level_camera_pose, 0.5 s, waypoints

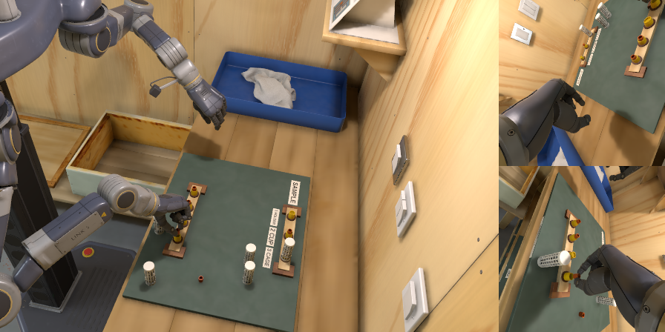R -98 922 670, 31 93 -21, 56 0 83, 1, tips 15 35 124, 16 58 125, 6 44 69, -10 41 61, -22 40 56. L -30 831 993, 22 95 24, -73 0 68, 11, tips 15 -29 124, 15 -65 125, 7 -43 74, -9 -40 66, -22 -39 60. Base. Camera 996, 7 71 70, 100 -10 0
R476730417531593479556500583001t500500500i500500500m500500500r500500500l500500500 L493708498522595524427500568011t500500500i500500500m500500500r500500500l500500500 B500500500

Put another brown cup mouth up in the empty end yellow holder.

R475733417531593479556500583000t502504499i500497499 L493708498522594524427500569011i499501500l500499499
